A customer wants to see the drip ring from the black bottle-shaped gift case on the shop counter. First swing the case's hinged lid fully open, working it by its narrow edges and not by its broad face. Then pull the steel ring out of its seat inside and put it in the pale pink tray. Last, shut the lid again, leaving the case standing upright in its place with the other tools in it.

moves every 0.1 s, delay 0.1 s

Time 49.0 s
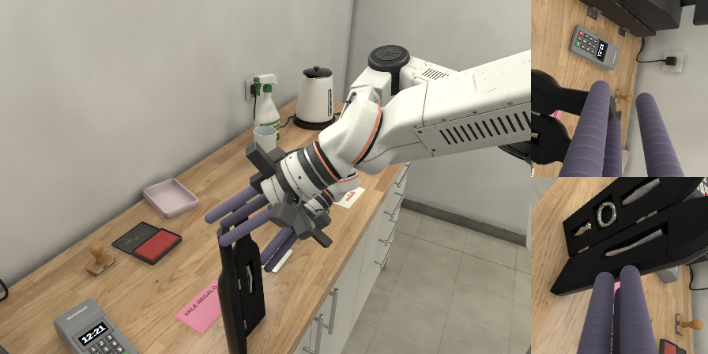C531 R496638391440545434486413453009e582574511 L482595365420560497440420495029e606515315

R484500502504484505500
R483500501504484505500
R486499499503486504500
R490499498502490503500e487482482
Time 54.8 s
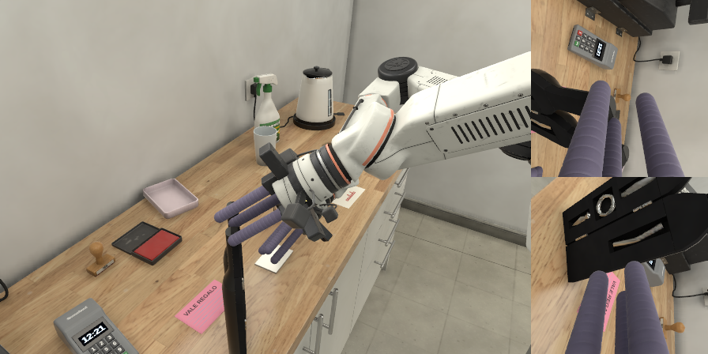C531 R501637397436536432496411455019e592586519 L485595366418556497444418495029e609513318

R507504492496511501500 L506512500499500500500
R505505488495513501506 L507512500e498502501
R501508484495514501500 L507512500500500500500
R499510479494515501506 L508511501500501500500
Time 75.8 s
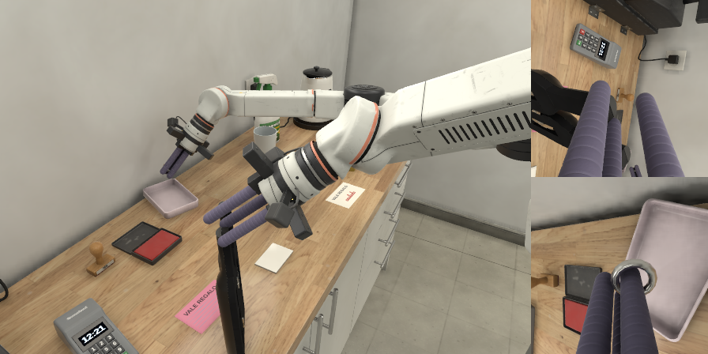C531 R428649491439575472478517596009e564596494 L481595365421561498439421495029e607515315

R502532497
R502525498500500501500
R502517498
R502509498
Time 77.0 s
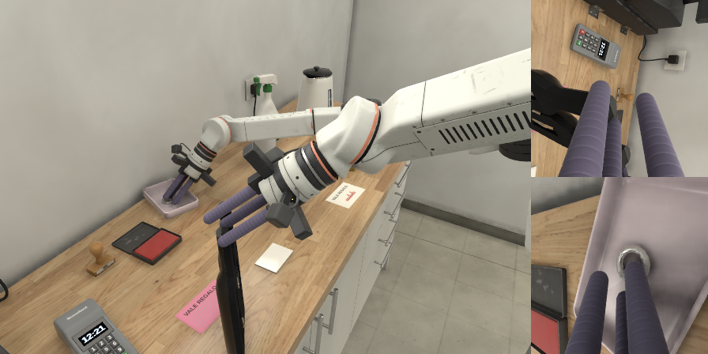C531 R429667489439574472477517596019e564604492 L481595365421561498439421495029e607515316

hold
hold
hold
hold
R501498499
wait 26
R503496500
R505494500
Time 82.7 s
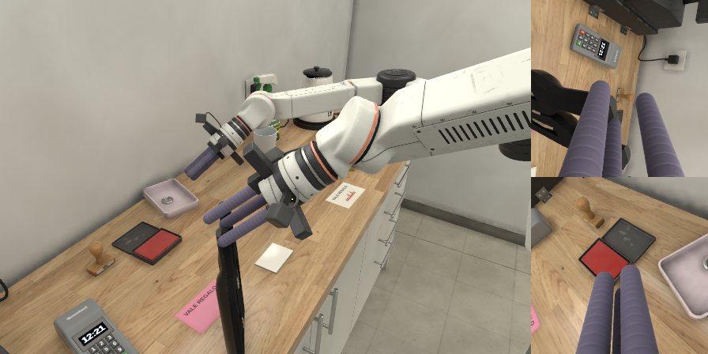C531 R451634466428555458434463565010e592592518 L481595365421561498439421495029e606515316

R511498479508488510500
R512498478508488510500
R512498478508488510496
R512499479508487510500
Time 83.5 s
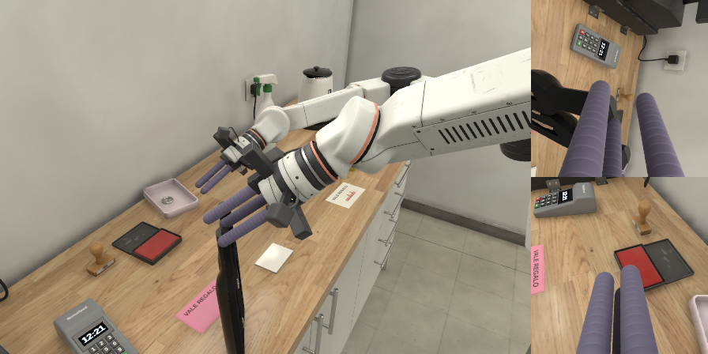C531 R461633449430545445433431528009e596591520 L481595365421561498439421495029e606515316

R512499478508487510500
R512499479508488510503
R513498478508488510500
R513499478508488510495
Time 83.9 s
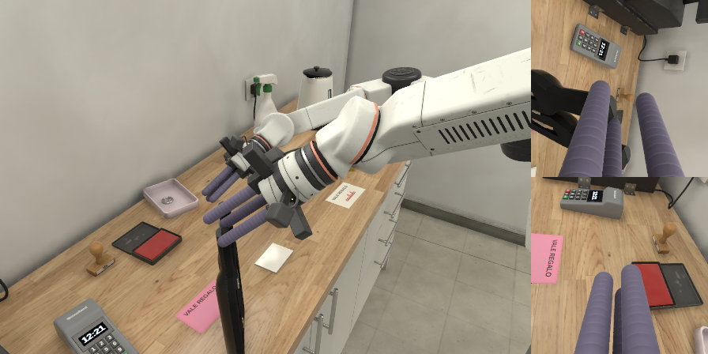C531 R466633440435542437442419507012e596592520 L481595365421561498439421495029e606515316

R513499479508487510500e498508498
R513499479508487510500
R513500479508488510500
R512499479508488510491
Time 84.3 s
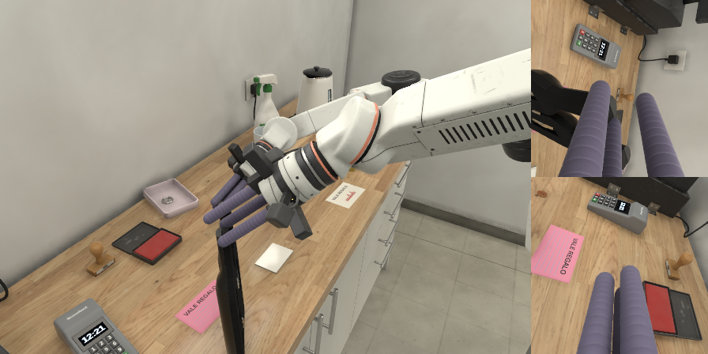C531 R473633430442540429458411484009e596594520 L481595365421561498439421495029e606515316

R513499479508488510500
R513499479508488510500
R513500479508488509500
R513500479508487510500
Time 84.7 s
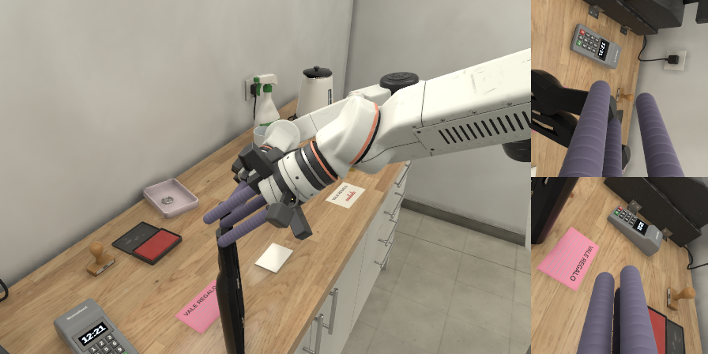C531 R478633422448540425475409469009e595595519 L481595365421561498439421495029e606515316

R513500479508487510500
R513500480508488510500
R513500480509488510500
R513500480508488509500
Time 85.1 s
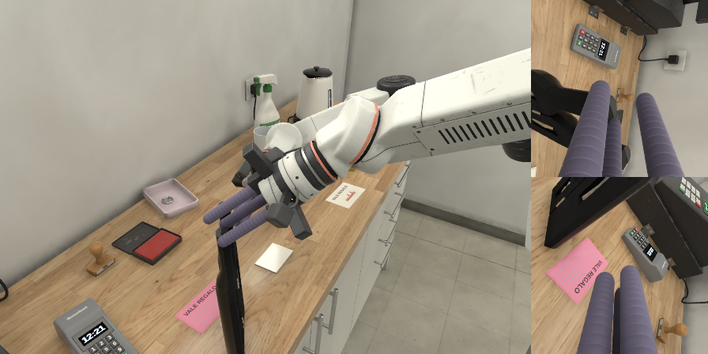C531 R483633413457542421497411454009e593597518 L481595365421561498439421495029e606515316

R511499483507490508500
R509499487505493506500
R505500492503496503500
hold
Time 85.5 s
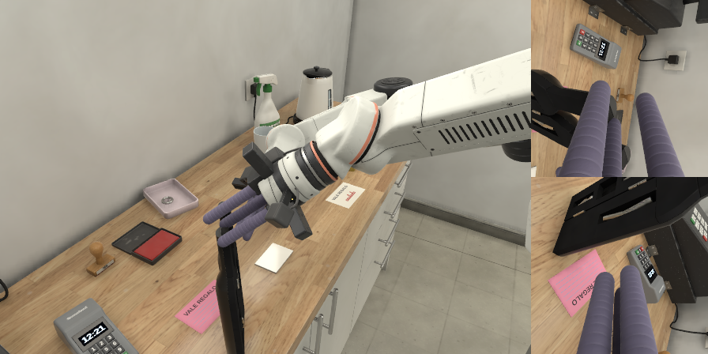C531 R488633407463546419513416447009e590598516 L481595365421561498439421495029e606515316

hold
hold
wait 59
R498503492
R496507483500502500500
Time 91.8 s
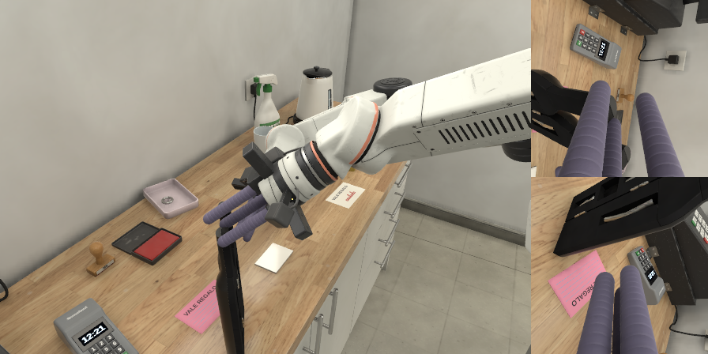C531 R488633407463546419513416447009e590598516 L481595365421561498439421496029e606515316

R494509477500503500500
R494509474500503501500
R497506478
R500502485500501500500
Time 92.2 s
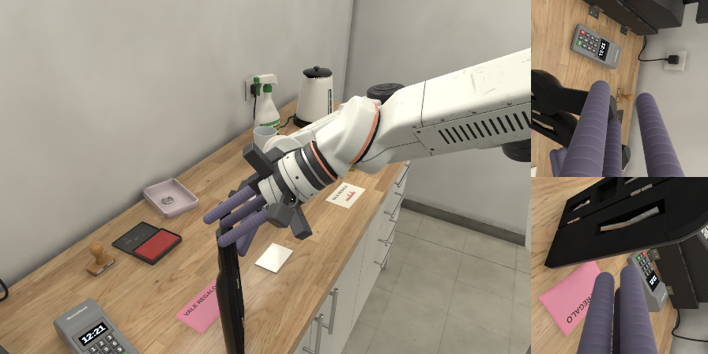C531 R485637397460545420512416446009e584601512 L481595365421561498439421495029e606515316

R501501490
R501500493500501500500
R502499496500502500500
R505499497499503499500
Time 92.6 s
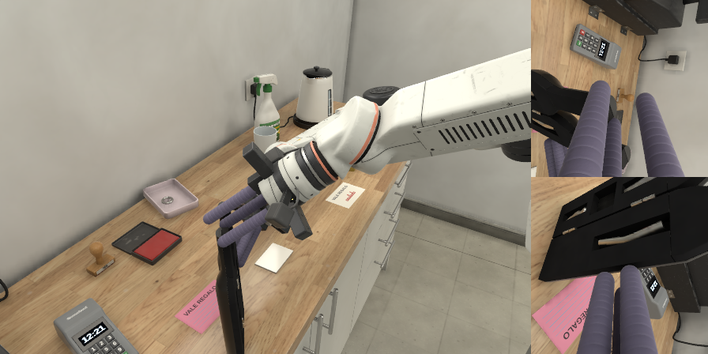C531 R485638393459545421511416446009e582602510 L481595365421561498439421496029e606515316

R509499497499506498500
R511499497499509497500
R512499497498510497500e506500504
R511499496498509497500e506505503
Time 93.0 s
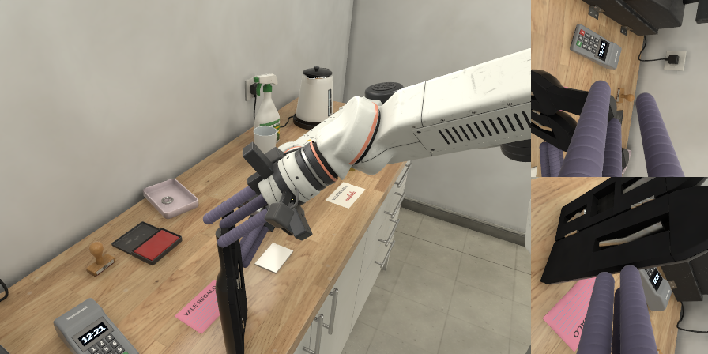C531 R488638393451546425502415447009e585600513 L481595365421561498439421496029e607515316

R511499496498509497500e504502502
R511499495498509497500
R511499494497510497500
R511500494497510497500
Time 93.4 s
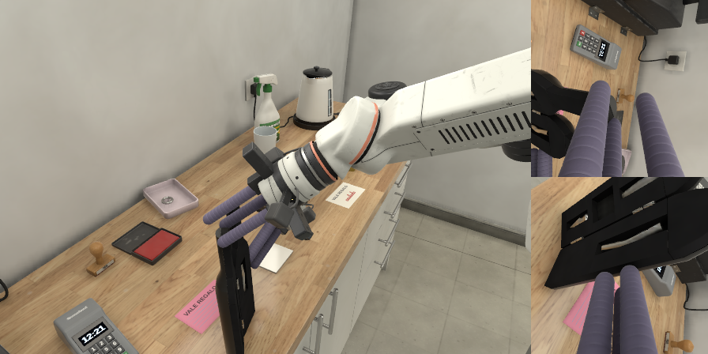C531 R492638392444546431492414450009e587600514 L481595365421561498439421496029e606515316

R511500493497510497500
R511500492497512497500
R512499491497514497500 L501507500501500498500
R512499489496516497500
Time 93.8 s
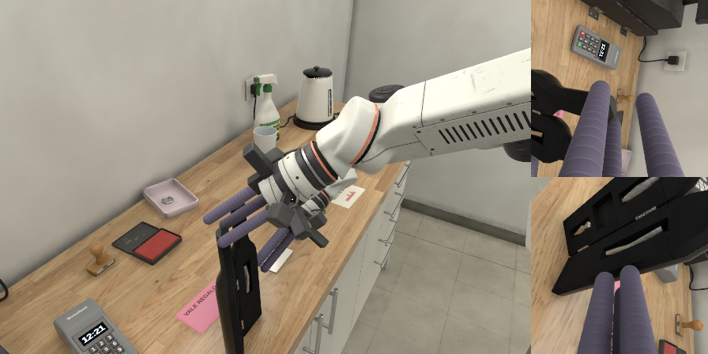C531 R497638390436545438480412456009e587603514 L481595365421561498439421496029e606515316

R512499488495517497500 L501507499
R511499487495517497500
R510499486495517497500e481526474
R509500485495517497500e479528470
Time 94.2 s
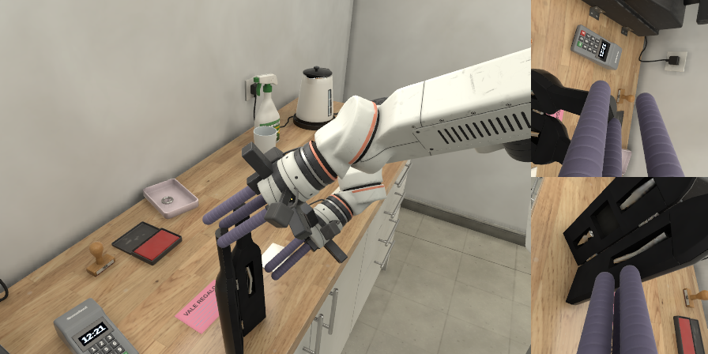C531 R502638385424545452466411470009e583611508 L481595365421561498439421496029e606515316

R508500484495518497500e476526465
R506500483495518498500e475523462
R504500483495517498500e476520459
R503500482495517499500
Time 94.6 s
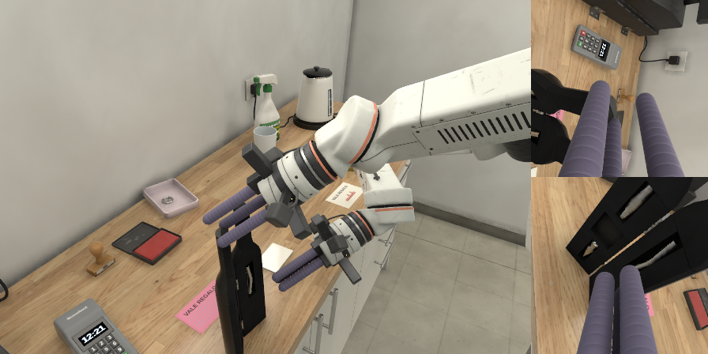C531 R505638379416545470456411488009e573622494 L481595365421561498439421496029e606515316

R501500482495517499500
R499500483495517499500
R498501483494517499500
R496500483494517499500e482503456
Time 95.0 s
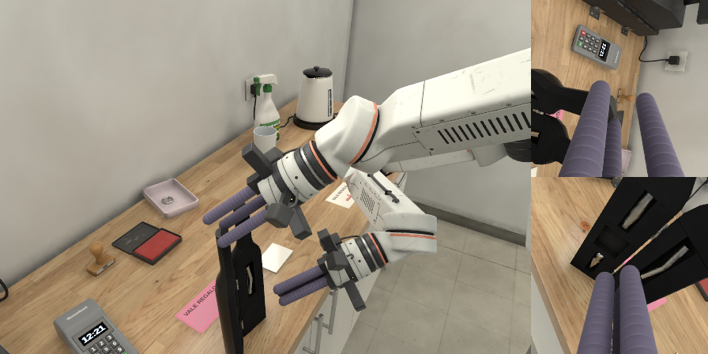C531 R505638371412545488454411507009e563627475 L481595365421561498439421496029e606515316

R494500484495517500500
R492500485495517500500
R491500485494516500500
R490500486494516501500
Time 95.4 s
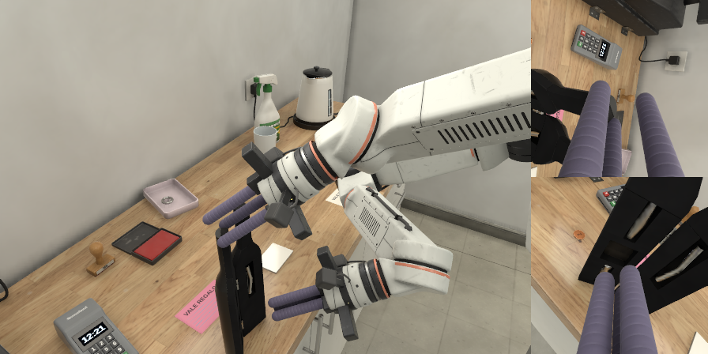C531 R502638364411545508458413527009e555626456 L481595365421561498439421496029e606515316

R489500488494516501500e491492464
R489500491495515501500e494493468
R490500493496513501500
R491499495496510502500
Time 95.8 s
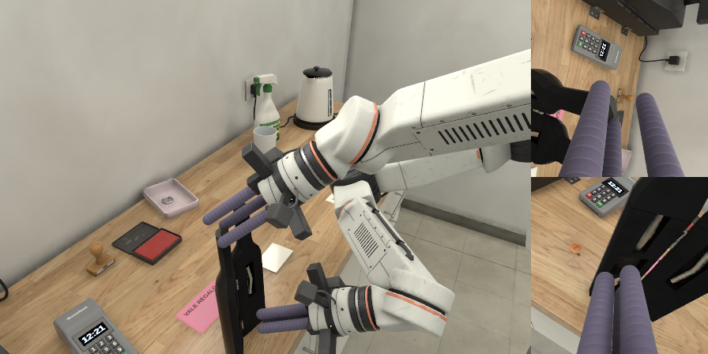C531 R497639359415545527470416545009e551620437 L481595365421561498439421495029e606515316

R493499496497508502500
R495499497498506501500
R496499498498505500500
R497500499498504500500
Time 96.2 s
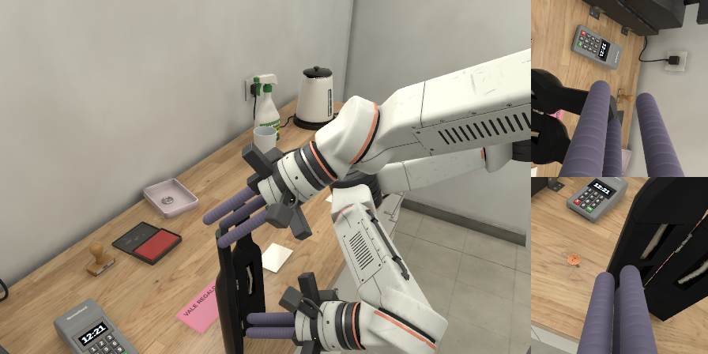C531 R494639357417545535477417551009e550618432 L481595365421561498439421495029e606515316

R497500500499504501500
R497500499499503501500
R498499499499503500500
R498499499499503500500
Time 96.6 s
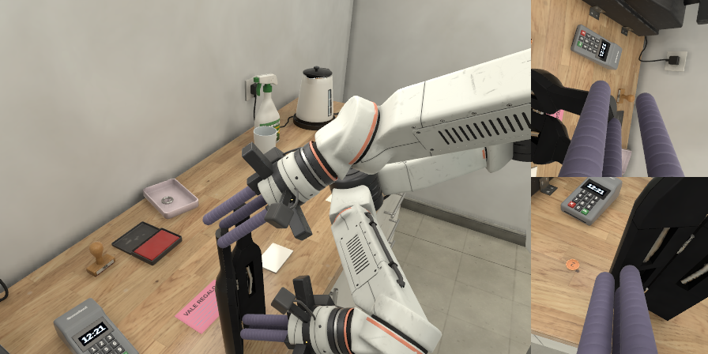C531 R492639356420545539481419555009e549616429 L481595365421561498439421495029e606515316

R498499499
R498499500
R498499500
R499500495
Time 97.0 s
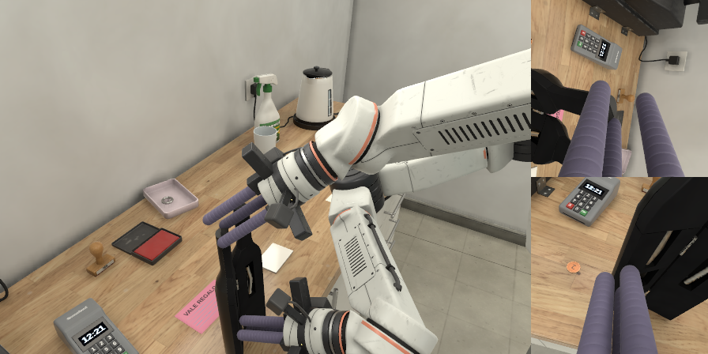C531 R490639356420545540482419556009e550616428 L481595364421561498439421495029e606515316

R500500490
R501499491
hold
hold
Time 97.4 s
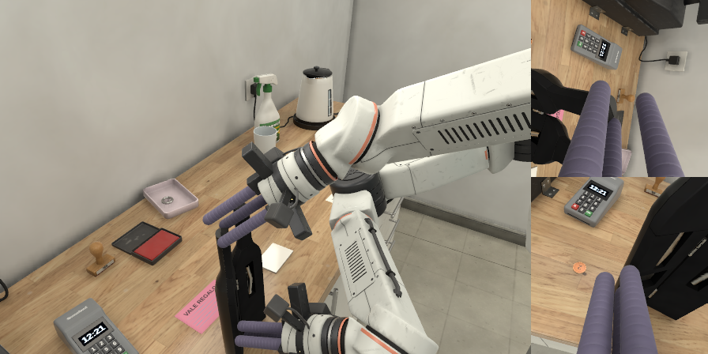C531 R490639353421545541482419556009e550616425 L481595364421561498439421495029e606515316

hold
hold
hold
R501500501
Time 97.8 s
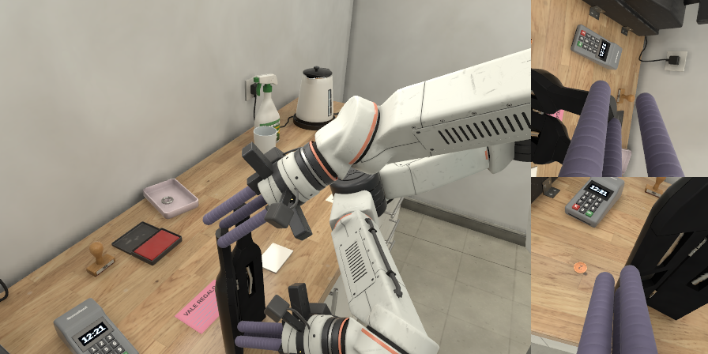C531 R490639353420545540482419556009e550616425 L481595365421561498439421496029e606515316

hold
hold
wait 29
R509497500501496500500e501504505
R519495501503492499500e499501514
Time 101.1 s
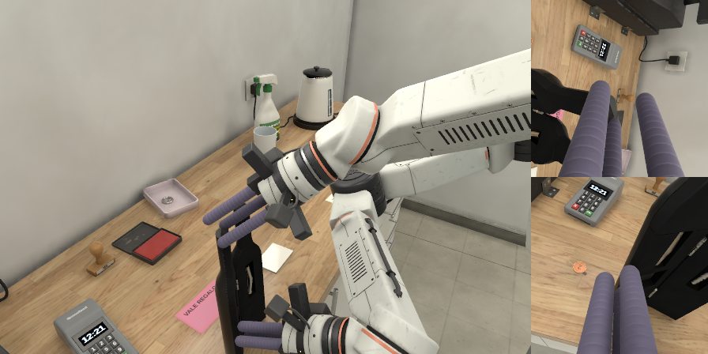C531 R490639353420545540482419556009e550616425 L481595365421561498439421495029e606515316

R528493502504488499500e497497520
R533491502505485498500e497495522
R534491502506484498500e498496522
R533492503506484498500e500499522
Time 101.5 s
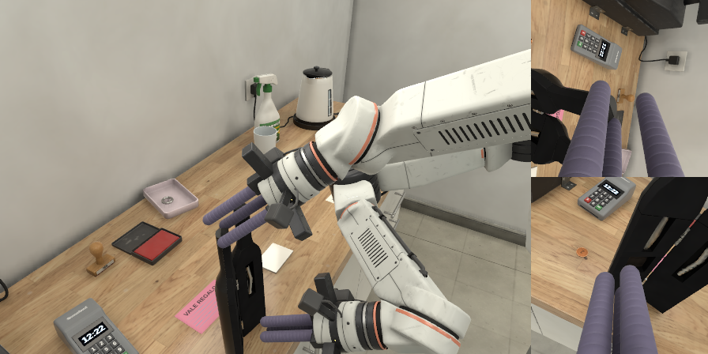C531 R503636354414544525470416545009e548614437 L481595365421561498439421496029e606515316

R528494508506484498500e504507526
R523495513506485498500e507513532
R518497518506484499500
R513499522507484500500
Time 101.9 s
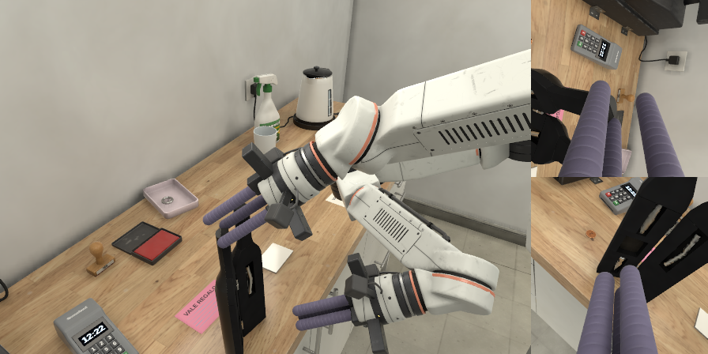C531 R514633358411545510459414530009e550616446 L481595364421561498439421495029e606515316

R510499524506484501500
R509499524506484501500
R507499524506484501500
R504499524506484501500e530505554
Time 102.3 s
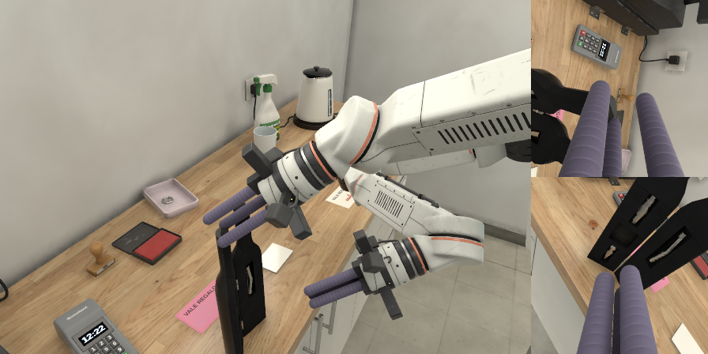C531 R519633370411545489454411508009e561623474 L481595365421561498439421496029e606515316

R501499524506484501500
R499499524505484502500
R498499522505485502500
R496499521505485502500
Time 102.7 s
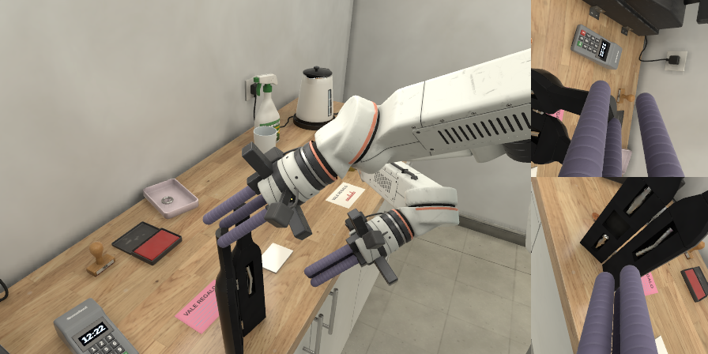C531 R519633380414545474456411491009e571621492 L481595365421561498439421496029e606515316

R494499520505485502500
R493500520505485502500
R491500519504485502500
R489499518504485502500
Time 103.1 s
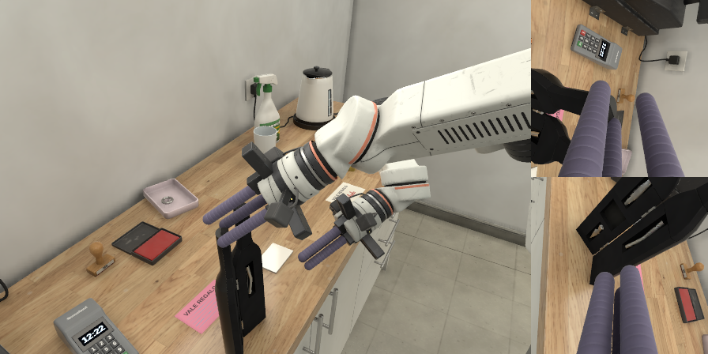C531 R517633389421545459463411475009e586608511 L481595365421561498439421496029e606515316

R487499518504486502500
R488499516504487502500
R490499513503489502500
R495499507
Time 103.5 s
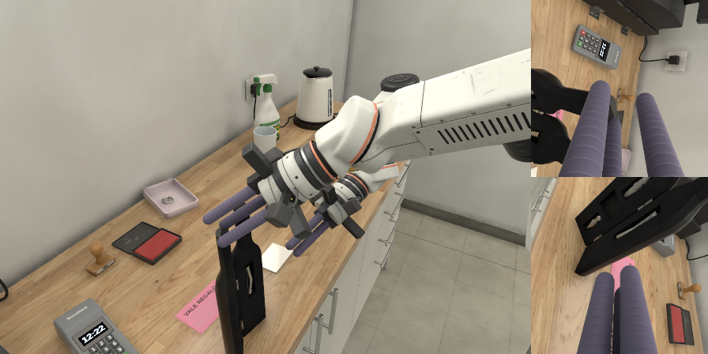C531 R512633397429545446472412462009e597595520 L481595365421561498439421496029e606515316

hold
R500500499
hold
hold
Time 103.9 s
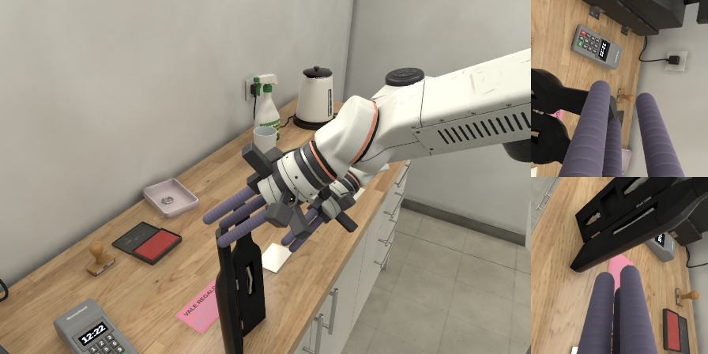C531 R510633399432545443475412460009e599593522 L481595365421561498439421496029e606515316

hold
hold
hold
R501499498
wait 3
